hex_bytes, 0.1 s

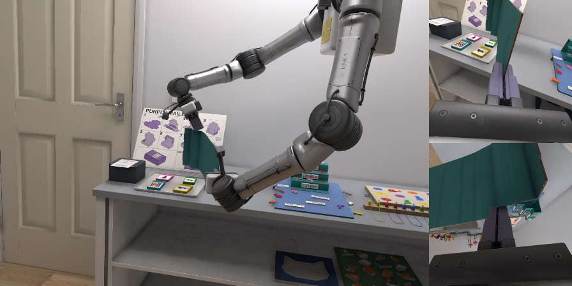R -48 237 1518, 50 87 2, -6 1 100, 1. L 32 329 1157, -18 0 98, 98 1 18, 1. Base. Camera 1250, 1 19 98, 100 -7 0

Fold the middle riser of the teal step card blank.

8007E88027147FF64BFFF800800800800800800FFF800800800
